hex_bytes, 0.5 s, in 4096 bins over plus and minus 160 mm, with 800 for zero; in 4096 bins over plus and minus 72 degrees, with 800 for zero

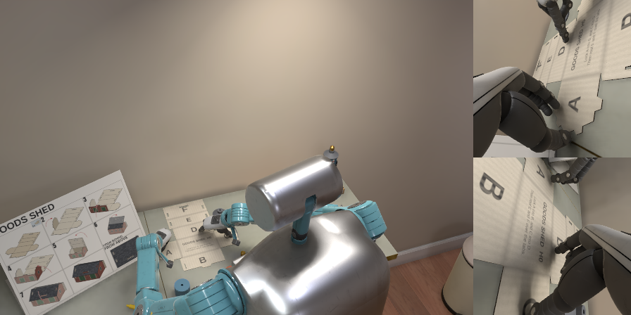R -47 1412 1269, 8 92 37, -97 0 23, 72, tips 14 -12 123, 15 106 124, 6 44 75. L -242 1405 1180, -22 95 22, -36 14 -92, 35, tips 14 -21 125, 21 -71 126, 4 -71 125. Base. Camera 2300, 2 64 77, 100 -2 0

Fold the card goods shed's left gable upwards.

80080080080080080042981780280080080080080080080081777879E800800800A7A80D7F57FF800800800800800800800800800
